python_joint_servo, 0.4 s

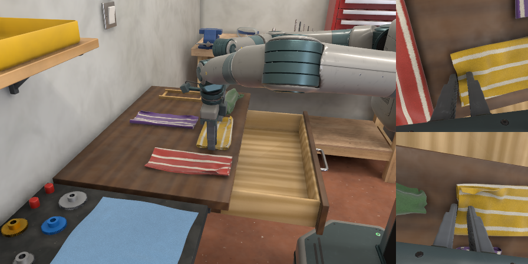R joints 81 27 -81 91 -93 87 -117, 649 -79 825, 0 17 -99, 0 99 17, 19. L joints 102 32 -114 95 105 -64 56, 641 138 825, 0 -17 -99, -1 -99 17, 18. Torso joints 595. Base. Camera 492 1058 1333, 19 -88 -45, -98 -21 1
right.servo_j([1.418, 0.475, -1.407, 1.585, -1.632, 1.511, -2.043])
right.gripper.move(0.019)
left.servo_j([1.789, 0.558, -1.986, 1.651, 1.834, -1.117, 0.986])
left.gripper.move(0.018)
torso.move(0.595)
base.move(0.000, 0.000, 0.000)

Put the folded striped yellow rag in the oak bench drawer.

right.servo_j([1.404, 0.483, -1.394, 1.586, -1.622, 1.487, -2.053])
right.gripper.move(0.016)
left.servo_j([1.774, 0.572, -1.973, 1.652, 1.841, -1.095, 0.972])
left.gripper.move(0.017)
